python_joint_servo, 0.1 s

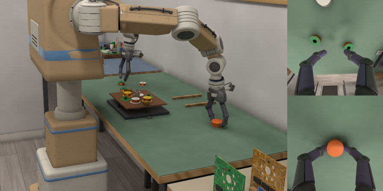R joints 92 20 -127 60 -51 13 -138, 522 -291 17, 13 1 -99, 9 -100 0, 40, tips 0 -28 145, 0 28 146. L joints 102 38 -125 98 -66 14 -123, 355 322 60, -17 0 -99, 0 -100 0, 46, tips 0 32 146, 0 -31 146. Torso joints 560. Base. Camera -310 -1436 543, 39 87 -30, 92 -40 3
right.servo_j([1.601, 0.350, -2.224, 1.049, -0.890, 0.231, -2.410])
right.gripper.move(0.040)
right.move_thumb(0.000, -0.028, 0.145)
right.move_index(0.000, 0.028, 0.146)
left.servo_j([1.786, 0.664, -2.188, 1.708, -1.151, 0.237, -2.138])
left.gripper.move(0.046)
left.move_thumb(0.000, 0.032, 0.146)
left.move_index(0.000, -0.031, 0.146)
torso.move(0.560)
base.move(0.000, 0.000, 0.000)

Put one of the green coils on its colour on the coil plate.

right.servo_j([1.611, 0.354, -2.222, 1.059, -0.897, 0.231, -2.408])
right.gripper.move(0.025)
right.move_thumb(0.000, 0.007, 0.129)
right.move_index(0.000, -0.022, 0.118)
left.servo_j([1.776, 0.685, -2.240, 1.518, -1.177, 0.322, -2.346])
torso.move(0.557)
